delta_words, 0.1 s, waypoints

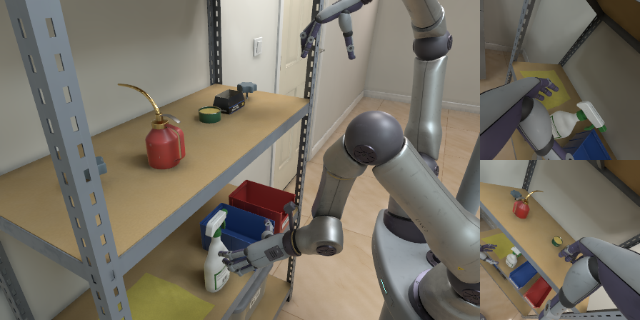R 240 180 951, 0 100 0, -97 0 26, 106, tips 16 -12 136, 28 115 137, 5 116 138, -18 116 134. L 16 641 724, -39 41 83, 77 -34 53, 106, tips 17 27 127, 30 -130 128, 5 -131 128, -19 -131 124. Camera 1504, 0 47 88, 100 0 0

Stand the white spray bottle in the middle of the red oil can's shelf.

R right 0 tipaway 0 L left 20 down 90 away 20 tipnear 10 ccw 11 tipleft 6t500501500i500500500m500499500r500500500
